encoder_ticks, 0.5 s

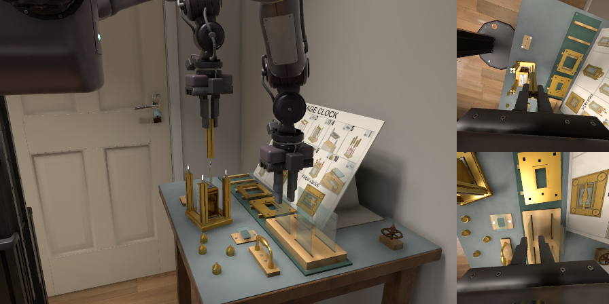R joints 94 23 -124 85 -57 6 62, 507 -129 102, 0 0 -100, 100 2 0, 20. L joints 111 22 -111 117 -69 12 107, 382 50 249, 0 0 -100, 97 22 0, 14. Torso joints 880. Base. Camera 168 -739 411, 30 91 -28, 95 -32 0
3112,2306,638,3015,1394,2113,2755,20,3314,2298,780,3381,1257,2180,3260,14,880,0,0,2048

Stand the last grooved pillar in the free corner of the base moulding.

3112,2306,638,3016,1394,2112,2755,20,3300,2290,773,3374,1264,2165,3259,0,880,0,0,2048
